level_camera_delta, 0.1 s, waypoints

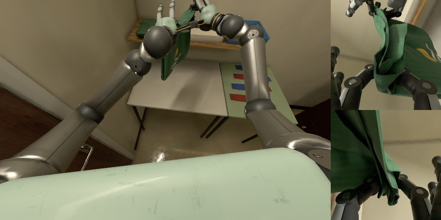R 123 234 692, -59 7 80, -5 -100 4, 1, tips 0 -11 146, 23 78 145, 0 7 148, -23 78 145. L 25 236 534, 19 27 94, 26 91 -31, 1, tips 0 13 146, 23 -78 145, 0 -6 148, -23 -78 145. Base. Head -6 59. Camera 1653, 0 86 51, 100 0 0

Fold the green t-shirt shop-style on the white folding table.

R490462505500485500499t500534477i500500500m500451459r500500500 L510461495508488504499t500465478i500500500m500549458r500499500 B500500500
